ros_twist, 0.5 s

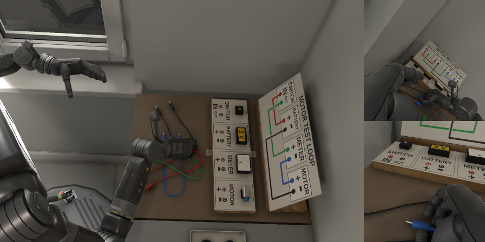R 519 -74 0, 31 44 -84, 82 -57 0, 12, tips 17 28 107, 18 66 108, 6 44 75, -10 40 66, -21 39 60. L 309 166 190, 7 -99 -15, -100 -7 -6, 96, tips 15 12 123, 21 -106 124, 4 -106 125, -13 -107 122, -28 -104 102. Base. Camera 132 -564 1202, 31 40 -86, 84 -54 6

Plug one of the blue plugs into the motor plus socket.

right_twist: {linear: {x: 0.000, y: 0.000, z: 0.000}, angular: {x: 0.00, y: 0.00, z: 0.00}}
right_gripper: {position: 0.001}
right_thumb: {thumb_x: 0.000, thumb_y: 0.007, thumb_z: 0.000}
right_index: {index_x: 0.003, index_y: -0.019, index_z: 0.000}
right_middle: {middle_x: 0.000, middle_y: 0.000, middle_z: 0.000}
right_ring: {ring_x: -0.002, ring_y: 0.000, ring_z: 0.000}
right_little: {little_x: 0.000, little_y: 0.000, little_z: 0.000}
left_twist: {linear: {x: 0.000, y: 0.000, z: 0.000}, angular: {x: 0.00, y: 0.00, z: 0.00}}
left_gripper: {position: 0.096}
left_thumb: {thumb_x: 0.000, thumb_y: 0.000, thumb_z: 0.000}
left_index: {index_x: 0.000, index_y: 0.000, index_z: 0.000}
left_middle: {middle_x: 0.000, middle_y: 0.000, middle_z: 0.000}
left_ring: {ring_x: 0.000, ring_y: 0.000, ring_z: 0.000}
left_little: {little_x: 0.000, little_y: 0.000, little_z: 0.000}
cmd_vel: {linear: {x: 0.000, y: 0.000}, angular: {z: 0.000}}
